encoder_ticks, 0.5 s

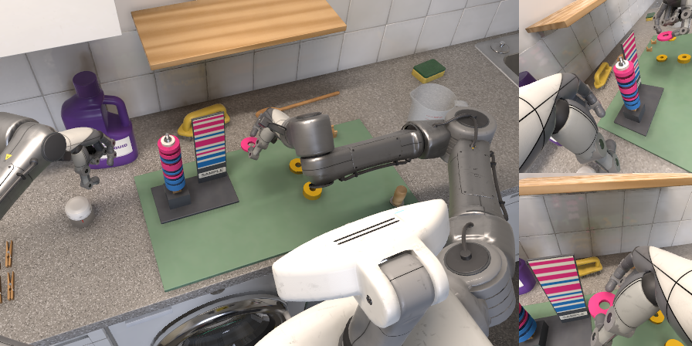R joints 64 56 -65 132 32 -84 132, 634 -99 222, 29 50 -82, 86 -51 0, 23, tips 15 22 122, 17 75 123, 7 48 68, -11 46 61. L joints 70 72 -56 104 106 -59 7, 653 236 245, -18 -19 -97, -72 69 0, 23, tips 15 -23 122, 17 -78 124, 7 -48 80, -11 -44 71. Torso joints 792. Camera -78 221 1054, 57 -28 -77, -41 -91 3
2779,2687,1308,3552,2415,1093,3550,23,15,22,122,17,75,123,7,48,68,-11,46,61,2849,2867,1408,3233,3255,1379,2123,23,15,-23,122,17,-78,124,7,-48,80,-11,-44,71,792

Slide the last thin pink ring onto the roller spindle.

2929,2503,1297,3431,2483,975,3601,8,15,29,121,18,67,121,7,48,68,-11,46,61,2847,2868,1408,3235,3255,1381,2123,23,15,-23,122,17,-78,124,7,-48,80,-11,-44,71,793
